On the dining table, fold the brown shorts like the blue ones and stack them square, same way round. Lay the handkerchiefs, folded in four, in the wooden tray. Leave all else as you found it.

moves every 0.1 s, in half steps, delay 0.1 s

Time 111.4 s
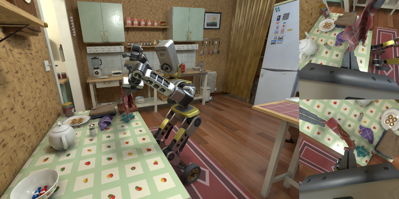C518 R467540491475594475413489547002e482509573 L467553455457568560590523538002e548556437

R504512503513464507500 L523494488486498494500
R504512503513466507500e498500496 L522492486484496495500
R505514502513466507500 L523492488484496495500
R505512504513464507500 L521492489484498495500
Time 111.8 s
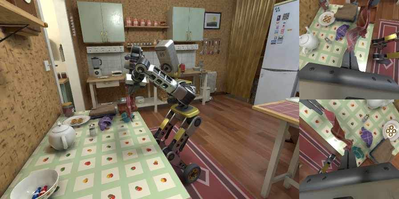C518 R468542491477595478404482522002e481510573 L472552452459576550590524537002e551553436

R505514504513464507500 L520494487486498494500
R504512503512466505500 L520494487486496494500
R504512503512466505500 L523492488484496495500
R504512503513464507500 L523492488483498493500
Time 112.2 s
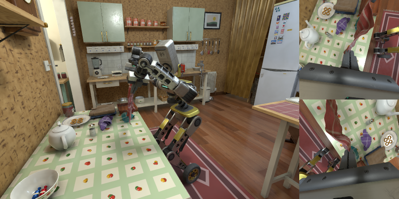C518 R469545492478596481403477495002e479511572 L476550450461583540590525537002e553550436

R504514503513464507500 L522492486483498493500
R504512503512468505500 L518492488486498494500
R501508502506480503500 L512494493492498498500
hold
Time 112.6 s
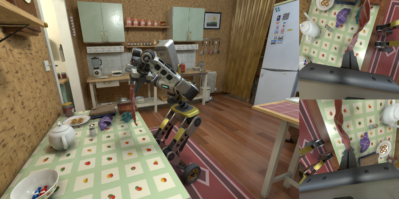C518 R469548492479596484409474468002e478513571 L481548447463588529590526536002e554548436

R500500500 L502500499
hold
hold
hold
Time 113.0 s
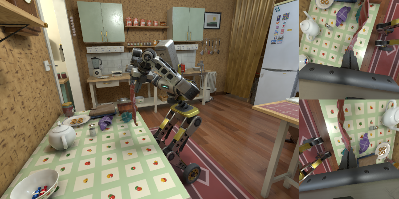C518 R470548492478596484410474465002e478513571 L481548446463589528590526536002e555547436

hold
hold
hold
hold
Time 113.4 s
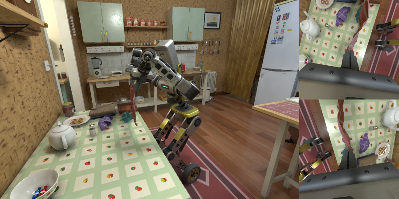C518 R470548492478596484410474465002e478513571 L481548446463589528590526536002e555547436

hold
hold
hold
hold
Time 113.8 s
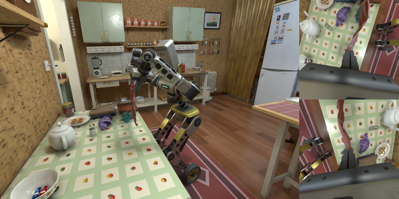C518 R470548492478596484410474465002e478513571 L481548446463589528590526536002e555547436

hold
hold
hold
hold
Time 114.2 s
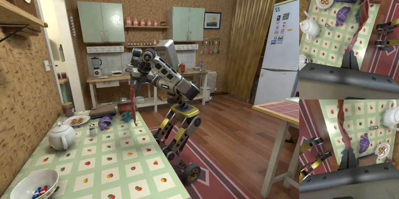C518 R470548492478596484410474465002e478513571 L481548446463589528590526536002e555547436

hold
hold
R512510509500498500500 L520510507497500499500
R524520519 L540520515e548514488
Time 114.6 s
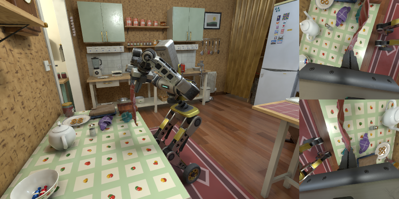C518 R470548493478596484410474465002e478513571 L482548446463589528590526536002e555547436

R531522524 L550524516497498499500
R530522522499498498500 L550522516497498499500
R530524522 L550524516496498497500
R530524522499498498500 L550524516
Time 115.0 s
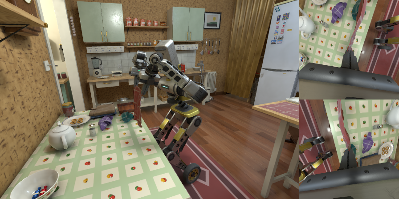C518 R476553497479596483410474464002e476511576 L492553450463590525589526536002e565551434

R530522522e501490522 L550522516496498497500
R530522522 L549524515
R534528520 L545530517500500496500
R537536519501500497500 L542536514
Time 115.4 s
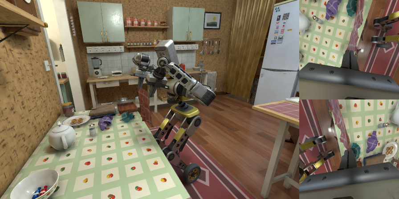C518 R483558502479596482410474464002e476510581 L503559453464591523589526537002e575555433

R537540519502500495500 L541538512502500495500
R538540520503500494500 L542538514
R538540520504500495500 L540538515502500495500
R537540519504500495500 L537538514502500495500
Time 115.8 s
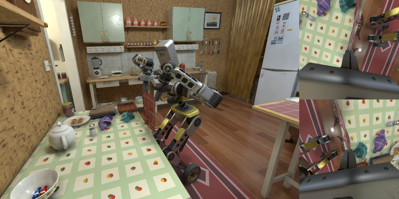C518 R491567505483597483410477463002e475510582 L511567457467591524590523537002e585559433

R523546513 L523544506502500495500
R507552505503500496500 L509550500502500495500
R498554501504500495500 L501554497502500495500
R493550499504500495500 L496550493
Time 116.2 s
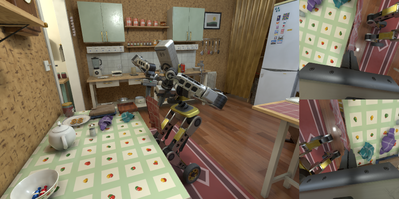C518 R495576507485598484409480463002e474511580 L515577459471592525591519537002e593561434

R473538492503500496500 L475536484501500497500
R451522481503500496500e481520494 L452520474501500497500
R437514475 L438514470500500496500
R434514474501500497500 L438512470500498496500e440496489
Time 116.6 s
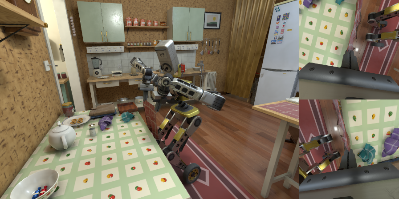C518 R489583504489598486409484463002e470516578 L509583456473593526591516537002e590563434

R434514474501500497500 L436512471e439492492
R435512476 L436510469499500498500
R440516478503500501500 L443514470
R445520478 L447520474
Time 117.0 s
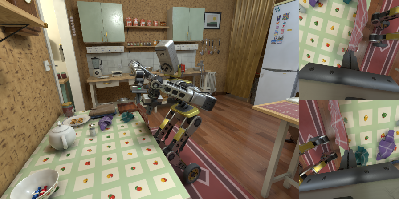C518 R476586499491599486408486463002e466521577 L496586451475593527592514537002e577562432

R446522479 L450522475
R447522481 L450520475
R448522480 L450520475
R448522480 L450522475
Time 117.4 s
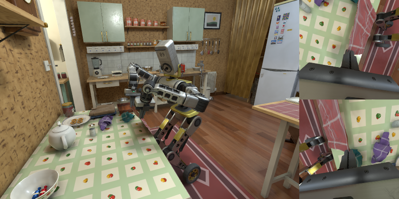C518 R465590494490599486408486463002e463527573 L485590446475593527592514537002e568564432

R448522480 L450522475
R448522480 L450522475
R451524481 L453526476
R453528484 L456528478
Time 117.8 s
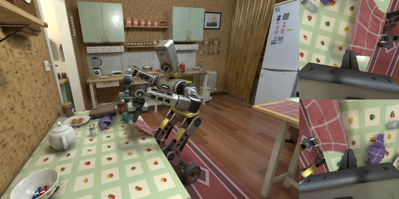C518 R455594490490599486408486463002e462532570 L475594442475593527592514537002e558565433

R456532485 L459530479
R455532483 L459530479
R455530483 L458530477
R456530485 L458530477e456500515
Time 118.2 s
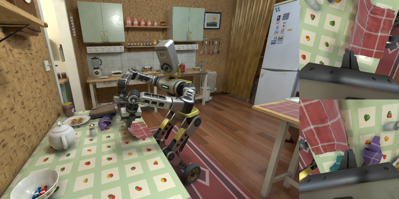C518 R446601487490599486408486463002e461539566 L466601438475593527592514537002e550567436

R456532485 L459532479e457498517
R458530486 L462528480
R473518492 L476518486
R487506498
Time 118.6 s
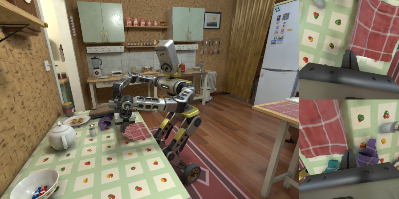C518 R438607483490599486408486463002e462546561 L458607435475593527592514537002e541567439

hold
hold
hold
R507494510500502504500 L506494503497500504500
R516486517498504508500 L512486509492502507500
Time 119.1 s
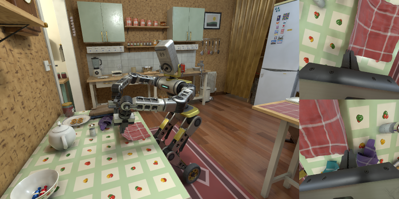C518 R438607483490599486408486463002e462547560 L457607435475593527592514537002e540567440

R522480520495504512500 L516480512489504508500
R522482520495504512500e499456528 L514480513489504508500
R521482518497506511500 L514482513490504510500
R523484517497506511500 L517482514490502510500
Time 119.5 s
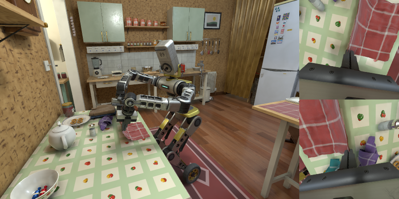C518 R442603486482597483409477466002e461539566 L460604438470593521591522534002e547567437

R525490516496502514500 L522490511491502512500
R530498513494500514500 L529498512493502513500
R533502511494500514500 L533502510494500514500
R533502514496500514500 L533502511494500514500
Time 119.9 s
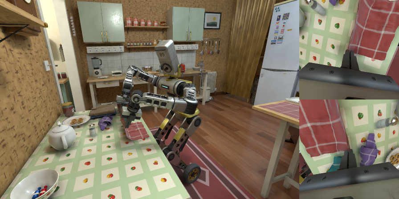C518 R448601489473594481411468469002e462532570 L465601441462591516590532531002e556568434

R533502514496500514500 L533502511494500514500
R532504512495500516500 L533504511494500514500
R532512512495500516500 L533512510495500516500
R533520511495500516500 L533520510493500517500
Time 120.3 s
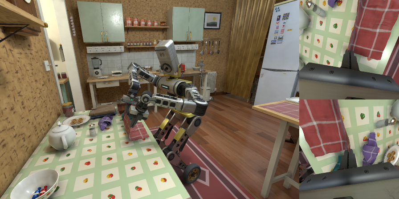C518 R455602492463590477415457470002e466526571 L472602443452587512585543530002e569569432

R533522511493500517500 L533524510493500517500
R532522512493500517500 L533524511493500517500
R533522514493500517500 L533524511493500517500
R532524512493500517500e538486468 L531524511493500517500
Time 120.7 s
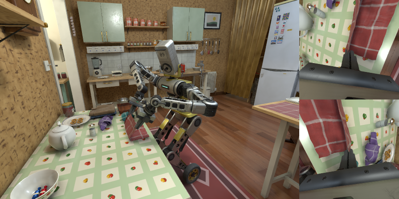C518 R462606494452583473421445472002e471522567 L479606445441581508579555528002e582571432

R528524510495500516500e535494468 L528524510495500516500
R524526510496500514500e516512471 L525524509496500514500
R521526509495502512500e498526476 L523526508495500512500
R523524508495502512500e492532477 L522524506495500512500
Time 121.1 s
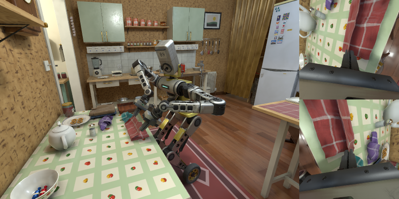C518 R468612496442576470428435474002e477521561 L485612448432573506572565525002e594570435

R523524508498500513500e491538475 L522526506497500511500
R523526508497500511500e491540475 L522526506497500511500
R524530510497500511500e491544475 L523528508497500511500
R523528508496500509500e494544476 L523528508496500509500
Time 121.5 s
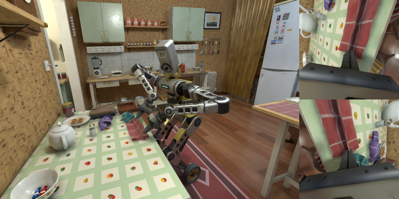C518 R473617498436570468434429477002e475529556 L490617449426568504566571524002e601569437

R514518506e497526486 L515518503
R504506503499500503500e499510494 L505506502
hold
hold
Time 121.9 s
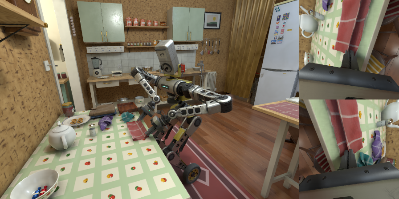C518 R476621499433567467437426478002e474535553 L493621450424564503563574522002e604568438

hold
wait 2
R497498499500500500510e493504504 L497496499500500500510
R495494498500500500518e488508507 L496494497500500500518
R495494498e489506508 L494492497
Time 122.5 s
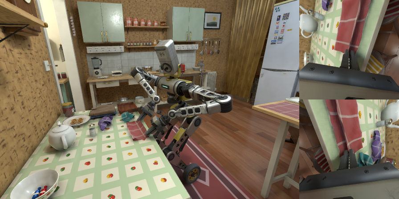C518 R476621499433567467437426478012e473535553 L493621450424565502564574522012e604568438

R496494497 L495494498
R497496499 L496496500
R500496500 L500496500
R507492505 L509490500
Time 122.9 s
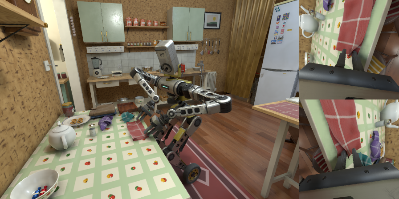C518 R475619499433567467437426478020e472536555 L492620450424565503564574522020e603568438

R515484508 L520484499
R521478509 L525480500
R522478511 L525480500
R522480511 L523480501
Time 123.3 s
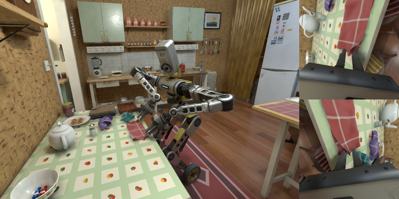C518 R477616500433567467437426478020e473534555 L495617450424565502563574522020e607566440

R518480508499502498503 L521480498500500500503
R510486497493512495500 L515482494503500496500
R500492484485522490500 L508484493506502494500
R496496475482528487500 L504486491507502492500
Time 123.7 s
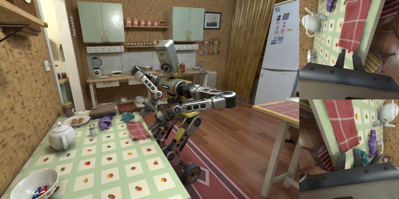C518 R481612501433567468435426482023e474532555 L500612449424565503564573523023e612563442

R496496475482528487505 L504486491507502492500
R496496475482528487500 L504486491509500491500
R497496477480528488500 L502486492509500491504
R497496477480526488500 L502484492507502492500
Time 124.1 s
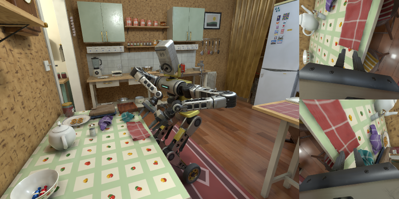C518 R480612496433569472427432506028e473535554 L501609447429570507569568526023e612563442

R497496477482526487505 L504484491507502492500
R496496475482528487500 L504486491507500492500
R496496475482528487500 L504486491507500492503
R497494477480526488500 L504484491509502491500
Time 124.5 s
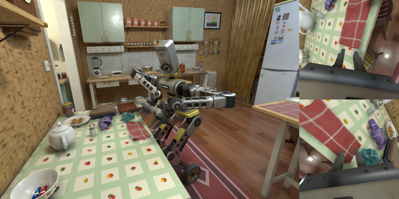C518 R479611491434571476425441530033e473539552 L501606445433574512573562529027e610564441

R497494477480526488505 L504484491509502491500
R496496475482526487500 L504484491507502492500
R496496475482528487500 L504486491507500492504
R498496476480528488500 L504486491507500492500
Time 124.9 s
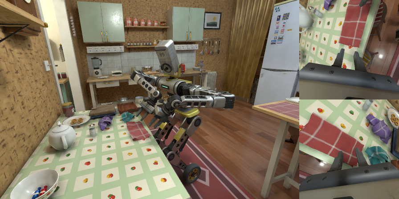C518 R478610486436574479429454552038e473541551 L502603443438577516577555531030e608564440

R498496476480526488505 L504484491506502490500
R497496477482526487500 L504484491508502489500
R496496475481528485500 L502484492509500491503
R497494474481528485500 L504486491507500492500
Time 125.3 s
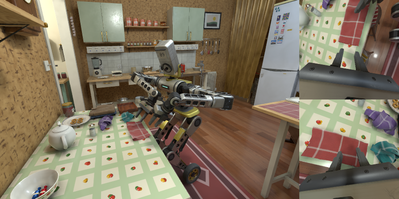C518 R478609481439577481438469572043e473544549 L503599441444580521581548533034e605565438

R498496476480526488505 L505486493507502492500
R498496476480526488500 L504484491507502492500
R497496474482526487500 L504482491507500492503
R496496475482528487500 L504484491509500491500
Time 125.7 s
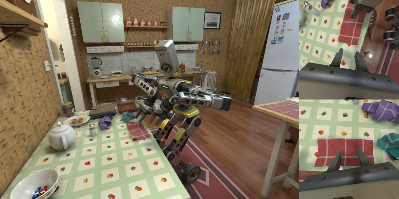C518 R477608476443580481452486587048e474547547 L504596439450582526584541535037e601566437

R497496477483526489500 L505486493507502492500
R499496485489516492500 L503490496504502495500
R500498496496506497503
R500500500
